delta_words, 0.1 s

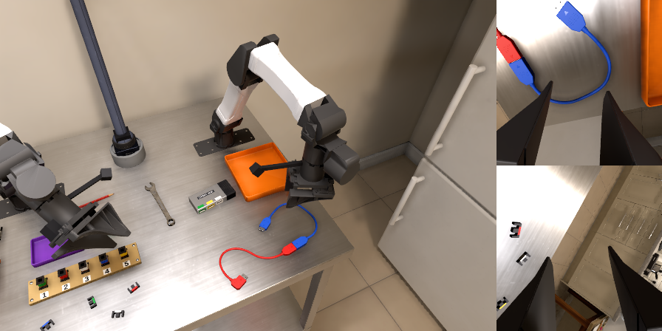R -270 629 395, 68 62 -38, 68 -73 2, 56. L 102 682 548, -3 100 1, 1 -1 100, 51. Camera 1601, 0 72 69, 100 0 0

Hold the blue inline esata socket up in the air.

R right 45 down 6 away 20 tipnear 3 cw 7 tipright 11 close 8 L right 7 down 17 near 34 ccw 13 close 4
